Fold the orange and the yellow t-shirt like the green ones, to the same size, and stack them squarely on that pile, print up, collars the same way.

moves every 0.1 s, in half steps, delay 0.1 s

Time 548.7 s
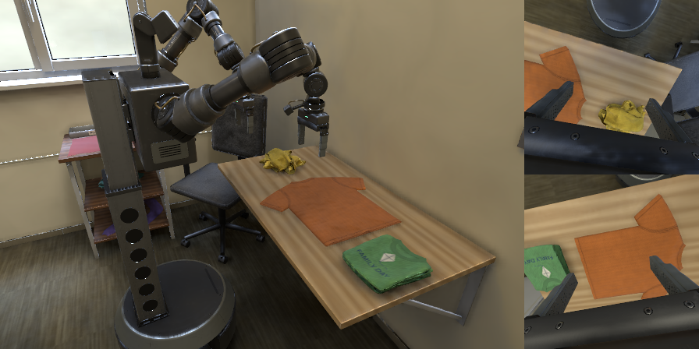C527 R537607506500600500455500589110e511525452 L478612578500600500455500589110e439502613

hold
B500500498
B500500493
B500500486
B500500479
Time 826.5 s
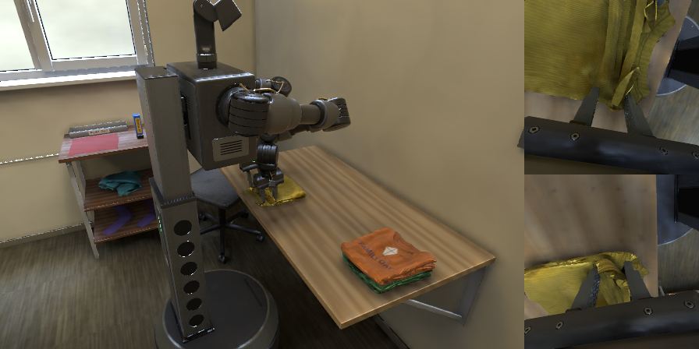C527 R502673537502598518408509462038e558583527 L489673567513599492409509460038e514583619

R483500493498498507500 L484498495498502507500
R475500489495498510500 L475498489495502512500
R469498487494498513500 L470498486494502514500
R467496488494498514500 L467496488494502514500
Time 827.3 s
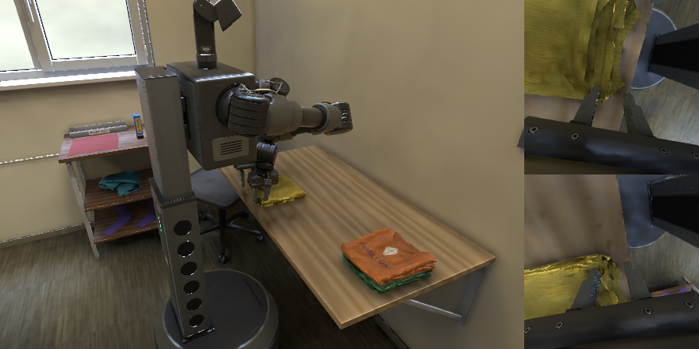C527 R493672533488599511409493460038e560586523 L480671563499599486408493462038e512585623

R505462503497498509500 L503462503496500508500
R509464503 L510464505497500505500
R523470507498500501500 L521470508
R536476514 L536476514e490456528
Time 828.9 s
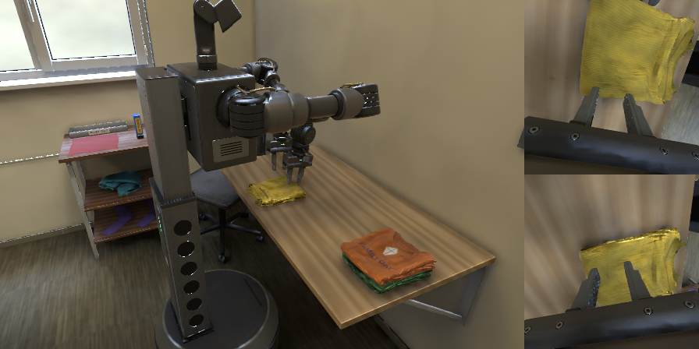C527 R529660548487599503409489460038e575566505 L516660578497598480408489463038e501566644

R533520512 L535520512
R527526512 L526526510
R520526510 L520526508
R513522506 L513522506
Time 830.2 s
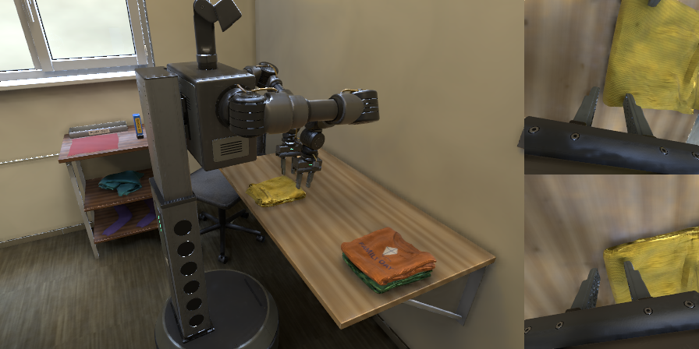C527 R538668552488599502409490460038e575571505 L525668582498598480408490463038e501571644

R490524503 L491524505e496520501
R495526504 L495526504e496520501
R498526501 L498526501e499518498
R499526498 L499526498
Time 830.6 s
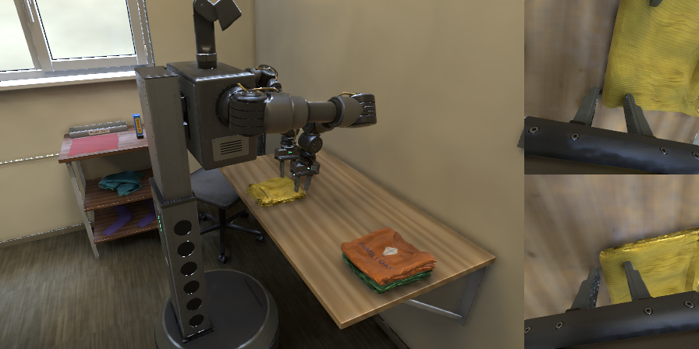C527 R536673552488599502409490460038e573574506 L524673583497598480408490463038e500574644

R499528498 L499526498
R500522500 L500522500
R500518500 L500518500
R500510500 L500510500
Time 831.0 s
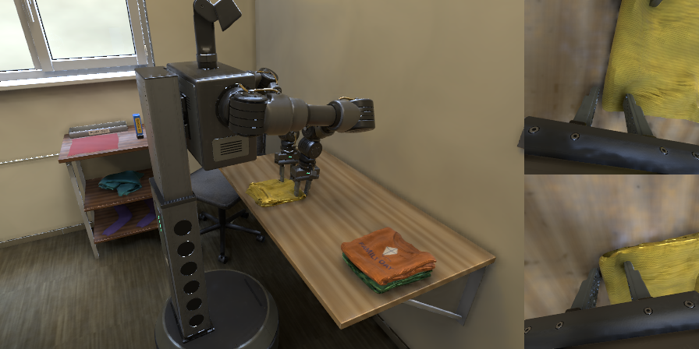C527 R536678552488599502409490460038e573578506 L524678583497598480408490463038e500578643

hold
hold
R500506500500500500462 L499504503500500500462
hold
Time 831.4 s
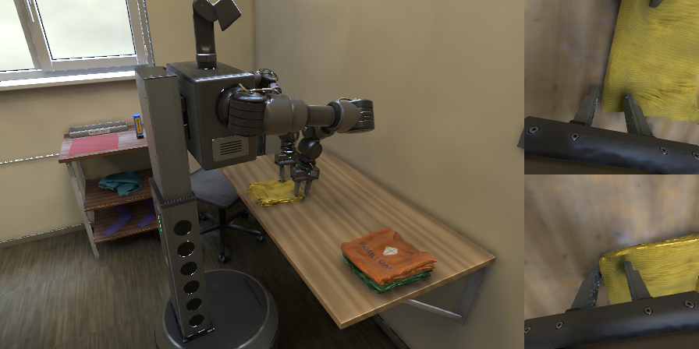C527 R536678552487599502409489460033e573579506 L524678583497598480408490463038e500578643

hold
hold
L503506501
hold
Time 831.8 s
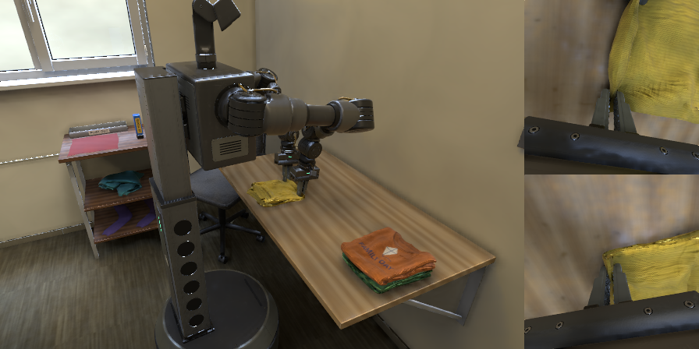C527 R536678552487599502409489460008e573578506 L523677582497598480408490463006e500578643

hold
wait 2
R499504498 L498504501
R497496497498502501500 L496496501501500502500
R494486496497500503500 L493486498499500504500
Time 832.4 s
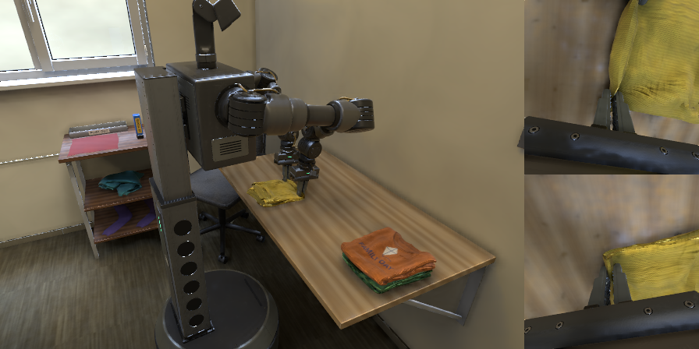C527 R536677552488599502409490460007e573578506 L523677582498598480408490463005e500578643

R492476494497500505500 L491476497498500507500
R489466493497500505500 L488464495497502505500
R487454494497500505500e504464501 L487454494497502505500
R488444495497500505500 L487446494497502505500
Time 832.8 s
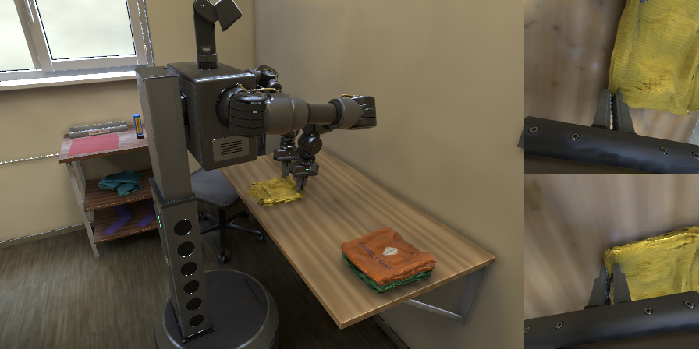C527 R534670551484599500409486460007e574573506 L521670582494597478408486463005e500573644

R488438495497500505500 L488440495497500505500
R492434496 L492434496499500504500
R496432499 L497432499
R500430500 L500428500500500500500
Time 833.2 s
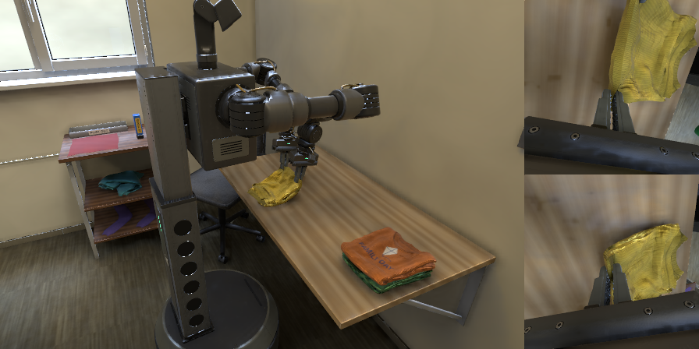C527 R532657551483598499410484461007e575564504 L520657581492597478408484464005e500564646

R500426500499500498500 L500428500501500497500e494436506
R502424499501500497500 L502424499501500497500e494436500
R503422501503500495500 L503422501503500497500e490434503
R504424501503500495500 L503422501503500495500
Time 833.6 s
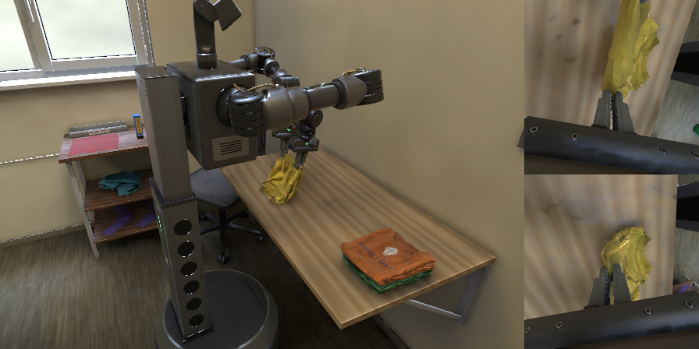C527 R533642551485599501409486461007e575552503 L520641581494598479408486463005e498551646

R505422503501500496500e491432492 L505424503503500495500
R508424504501500496500e489432491 L508424504501500496500
R510424505503500495500 L510424505501498496500
R514424506503500495500 L514424506503498495500
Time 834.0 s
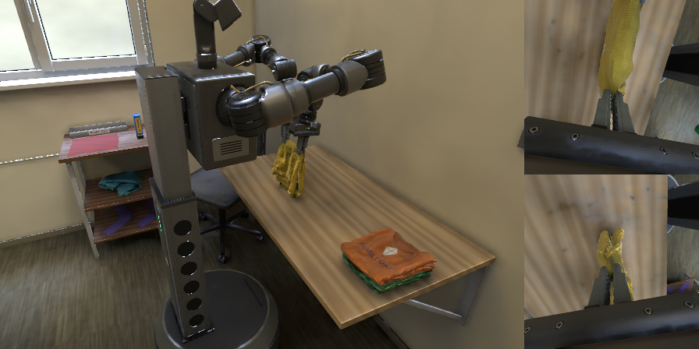C527 R534628551488599502409490461007e573541501 L521628582498598480408490463005e495542647

R517424507503500495500 L519426507503500495500
R519430507503500495500e478428484 L521430508503500495500
R521440506503500495500e475428483 L520438508503500495500
R519446507 L518448509
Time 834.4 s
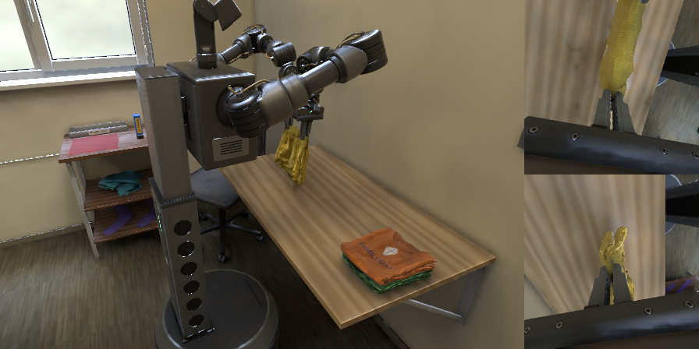C527 R538611553492600504408494460007e569525497 L525611583502598482408495462005e490529646

R514456506501500497500 L515458508501498497500
R514468504501500497500 L513468506501498497500
R512476505501500497500 L510476505
R505486503 L505486503
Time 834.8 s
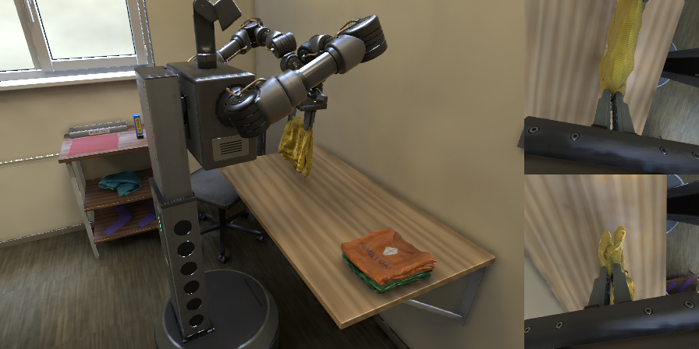C527 R541604554494600505408496460007e567520495 L528604585504598482408496461005e488524645

hold
hold
hold
hold
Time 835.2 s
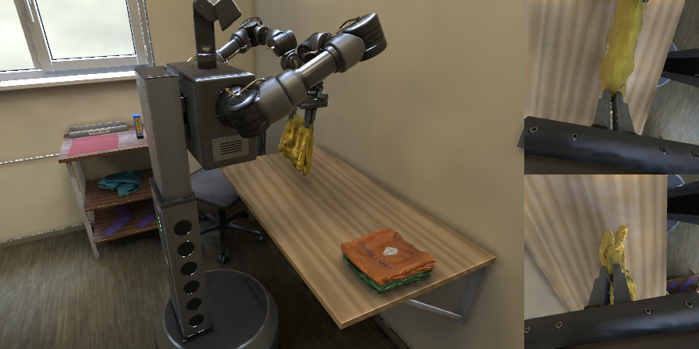C527 R541603554494600505408496460007e567519495 L528603585504598483408497461005e488524645

hold
hold
hold
hold
hold
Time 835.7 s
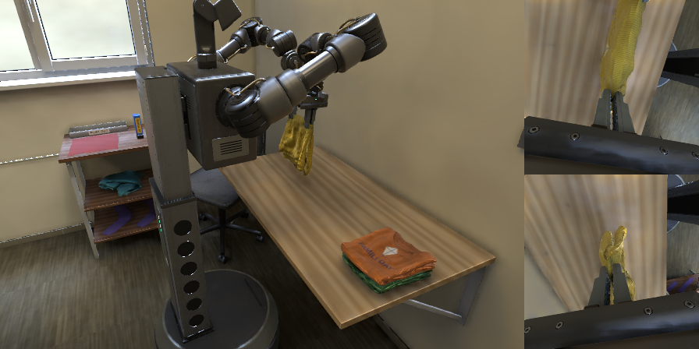C527 R541604554494600505408496460007e567519495 L528604585504598483408496461005e488524645

hold
hold
hold
hold
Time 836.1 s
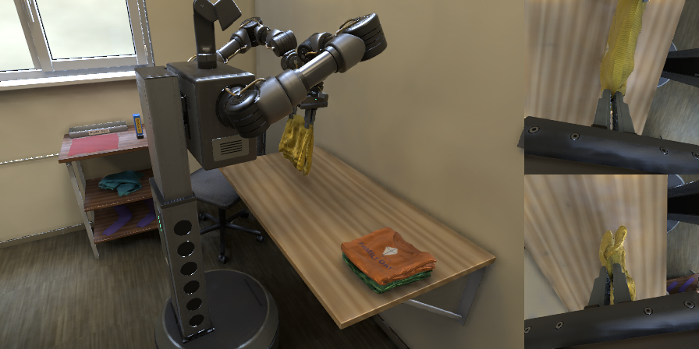C527 R541604554494600505408496460007e567519495 L528604585504598483408496461005e488524645

hold
hold
B500500498
B500500494
B500500487
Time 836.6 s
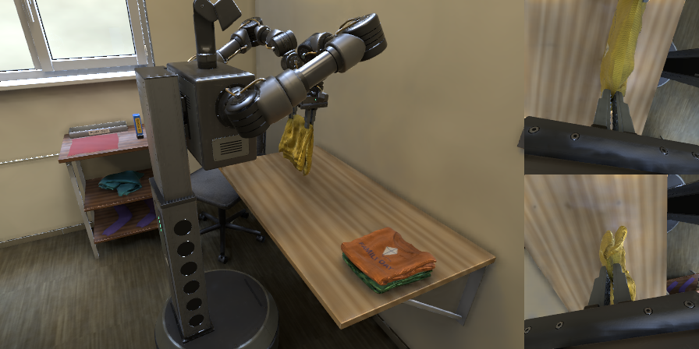C527 R541604553494600505408496461007e567519494 L529604584504598482408496462005e489524645

B500500480
L501500497 B500500473
B500500467
R501500497 B500500462
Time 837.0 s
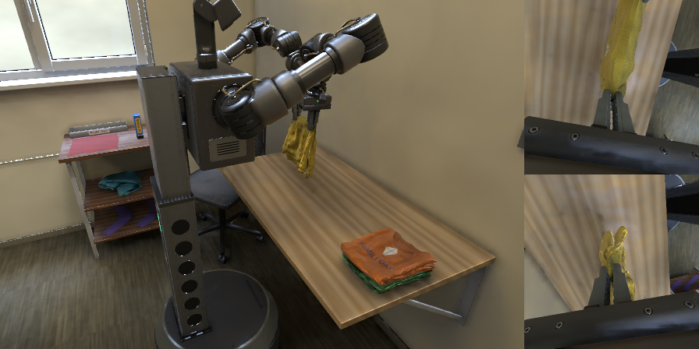C527 R544604546494600505405496468007e565519484 L534604577502598482405496469005e499524641

R501500497500502500500 L499500498 B500500456
L499500498502502499500 B500500451
B500500446
B500500441
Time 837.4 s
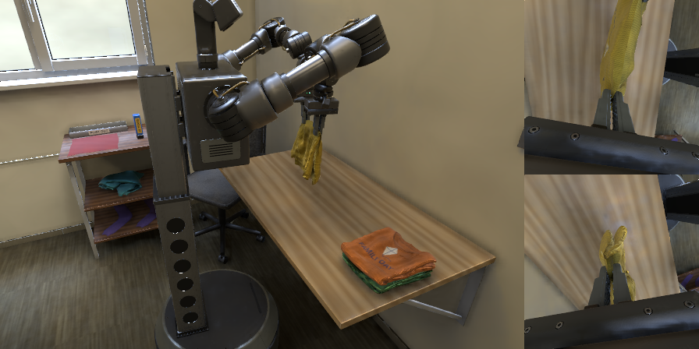C527 R547604532495600506402496481007e561519471 L541604565500598483402497482005e512524634

B500500436
B500500432
R497498499 B500500428
L499498498 B500500426
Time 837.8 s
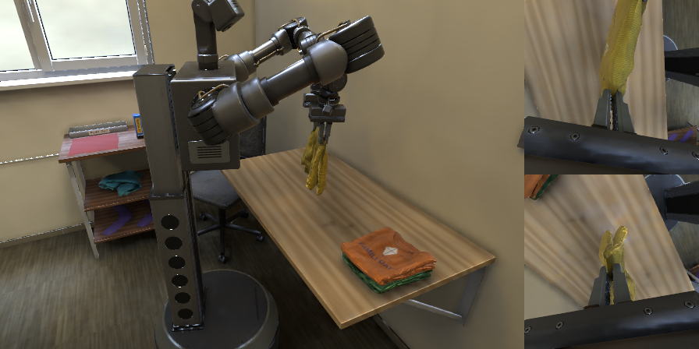C527 R548604511496600507400496501007e550519449 L549604545497599483400497502005e534524618

B500500424
R499500498 B500500420
B500500419
B500500417
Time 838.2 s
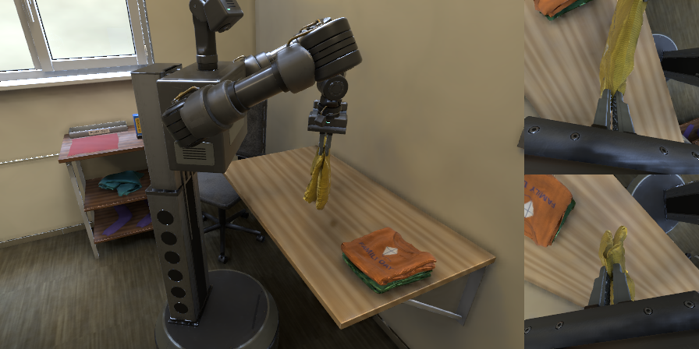C527 R543604483498600508404496528007e525519420 L553604515492599485404497528005e560524587

B500500416
B500500416
L498500501 B500500415
B500500417
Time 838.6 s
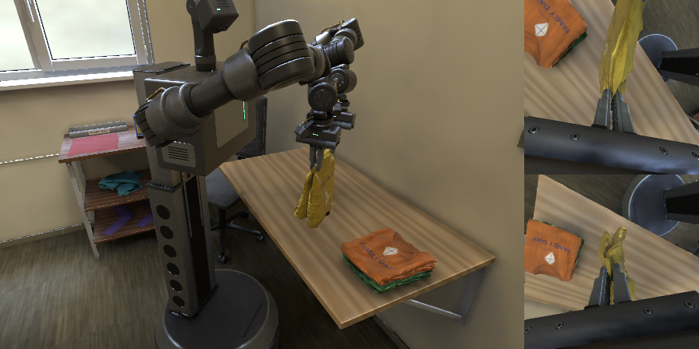C527 R533604461500600508413496549007e505519406 L550604490489599487413497549005e571524563

B500500419
B500500420
B500500422
B500500425
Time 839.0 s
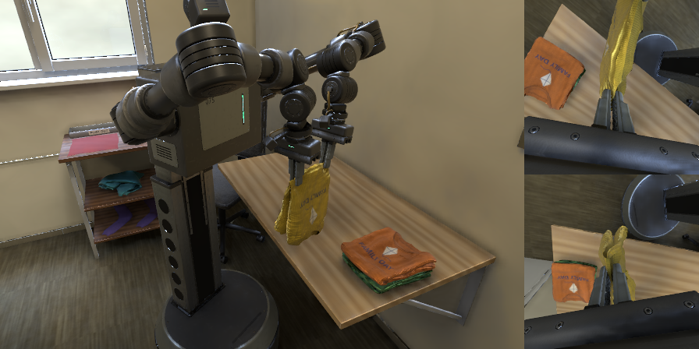C527 R514604439502600508429496571007e469519392 L538604462486599490430497571005e579524521

B500500428
B500500432
B500500436
R501498502 B500500441
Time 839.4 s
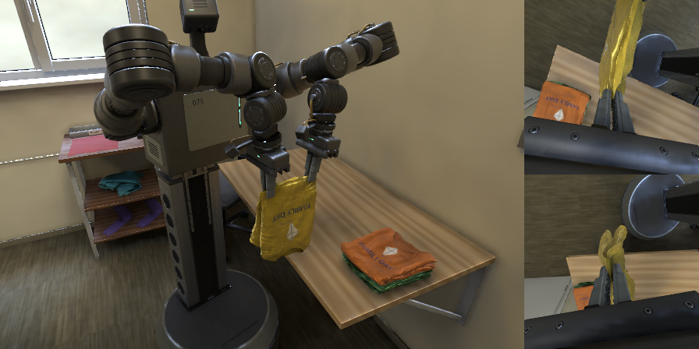C527 R496604425504600507446496584007e442519390 L524604443484599494447497584005e577524492

B500500446
B500500451
B500500456
L503500501 B500500462
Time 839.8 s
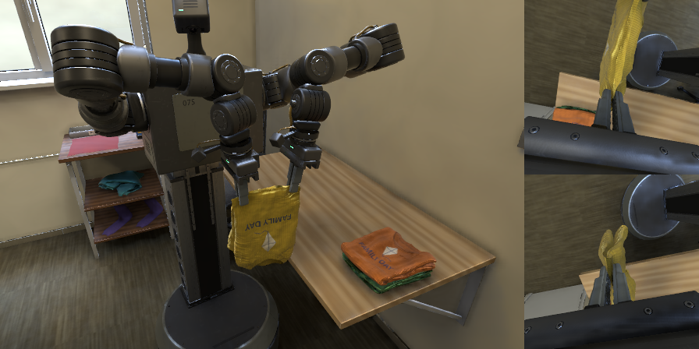C527 R481604418505600506460496591007e422519391 L512604431483599496460497592005e572524472

R501500502 B500500468
B500500474
R503500501 B500500480
B500500486
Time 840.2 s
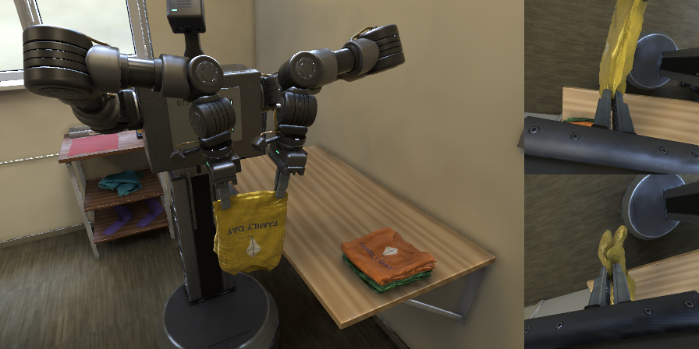C527 R474604416505600506467496594007e414519393 L506604426483599497468497595005e568524463

L501498502 B500500493
B503500498
B513500500
B526500501
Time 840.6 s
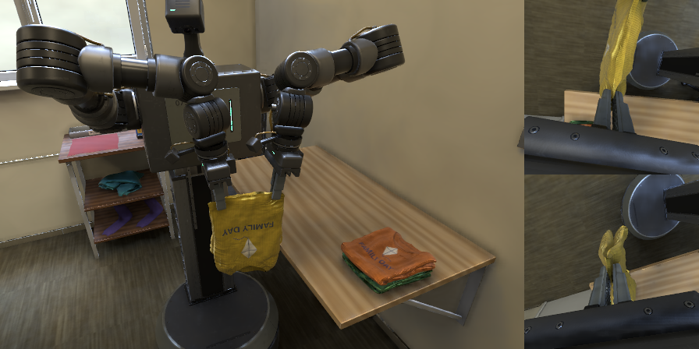C527 R472603415505600505469497595007e411519394 L504603425483599498469497595005e567524459

L504504492501500502500 B538500501
B548500501
B556500500
B560500500
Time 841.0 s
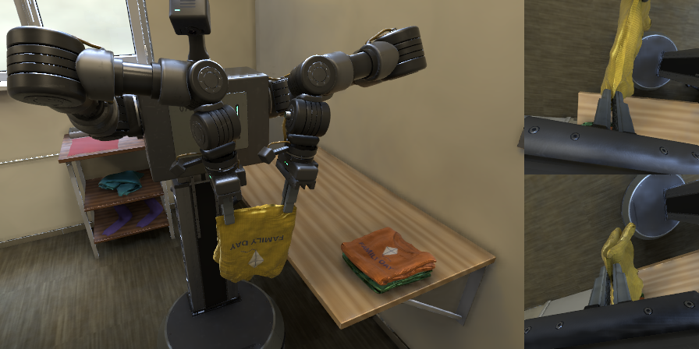C527 R479604397505600506469496595007e417519379 L511604407482598497469497595005e574524445

B561500501
B558500501
B553500500
B544500500
